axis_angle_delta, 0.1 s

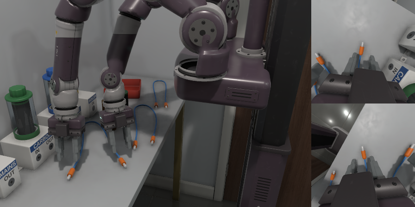R 296 182 858, -15 15 -98, 72 70 -1, 40. L 424 276 859, -4 20 -98, 97 23 1, 38. Base. Camera -32 875 1382, 26 -86 -44, -96 -30 0

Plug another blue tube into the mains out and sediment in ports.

right position: -0.1 0.4 -1.7; rotation: -0.13 0.11 0.98 0.4; gripper: 3.8
left position: -0.6 0.3 -1.8; rotation: -0.10 0.99 0.05 0.1; gripper: 3.6
base: 0.0 0.0 0.0
